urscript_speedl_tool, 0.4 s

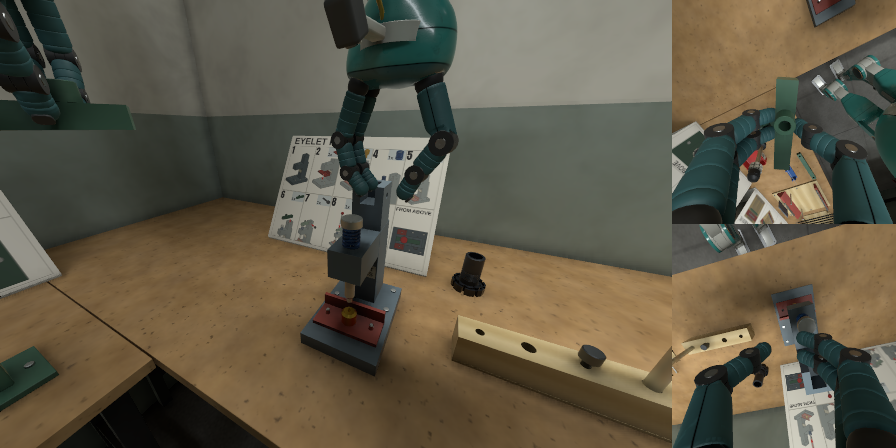R 52 51 234, 0 100 3, -80 -2 59, 27, tips 0 -23 145, 12 22 147, -12 22 147. L -231 -19 203, -1 100 -1, 58 0 -82, 14, tips 0 16 145, 12 -15 146, -12 -15 146. Base. Head 11 23. Camera 283, 0 39 92, 100 0 0

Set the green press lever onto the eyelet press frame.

speedl(in_tool([-0.100, -0.251, 0.085, 0.18, -0.18, 1.61]), a=5) # right
rq_move(201) # right
set_thumb([0.000, -0.005, 0.002]) # right
set_index([0.000, 0.003, 0.002]) # right
set_middle([0.000, 0.004, 0.002]) # right
speedl(in_tool([0.161, 0.093, 0.041, 0.00, 0.02, 1.72]), a=5) # left
rq_move(255) # left
set_thumb([0.000, 0.000, 0.000]) # left
set_index([0.000, 0.000, 0.000]) # left
set_middle([0.000, 0.000, 0.000]) # left
set_base([0.000, 0.000, 0.000])
set_head([0.00, 0.00])
